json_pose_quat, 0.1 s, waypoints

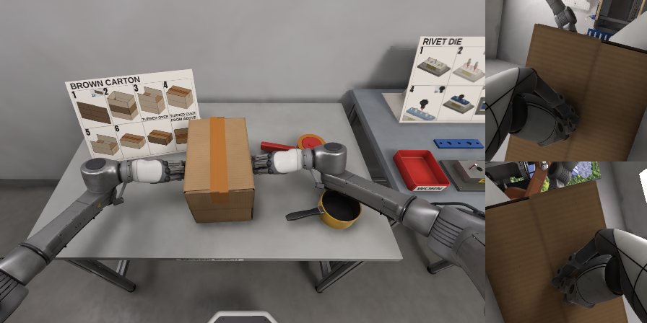R 597 -48 883, 41 68 -60, -46 73 51, 0, tips 20 59 129, 29 60 137, 6 45 130, -11 55 131. L 575 191 883, 53 -60 -60, 33 80 -50, 0, tips 19 -55 131, 27 -61 137, 6 -48 132, -11 -55 131. Base. Head 0 52. Camera 131 1 1508, 62 0 -79, 0 -100 0
{"right": {"position": [0.597, -0.048, 0.883], "rotation": [0.293, -0.151, 0.882, 0.337], "gripper": 0.000, "thumb": [0.020, 0.059, 0.129], "index": [0.029, 0.060, 0.137], "middle": [0.006, 0.045, 0.130], "ring": [-0.011, 0.055, 0.131]}, "left": {"position": [0.575, 0.191, 0.883], "rotation": [0.323, 0.074, 0.891, -0.309], "gripper": 0.000, "thumb": [0.019, -0.055, 0.131], "index": [0.027, -0.061, 0.137], "middle": [0.006, -0.048, 0.132], "ring": [-0.011, -0.055, 0.131]}, "base": [0.000, 0.000, 0.000], "head": [-0.001, 0.902]}

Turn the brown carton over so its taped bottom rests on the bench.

{"right": {"position": [0.596, -0.037, 0.880], "rotation": [0.304, -0.155, 0.878, 0.335], "gripper": 0.001, "thumb": [0.022, 0.082, 0.114], "index": [0.020, 0.033, 0.124], "middle": [0.006, 0.044, 0.130]}, "left": {"position": [0.577, 0.180, 0.880], "rotation": [0.335, 0.079, 0.888, -0.305], "gripper": 0.001, "thumb": [0.020, -0.070, 0.124], "index": [0.022, -0.042, 0.129], "middle": [0.006, -0.047, 0.131], "ring": [-0.011, -0.056, 0.131]}, "head": [-0.005, 0.903]}
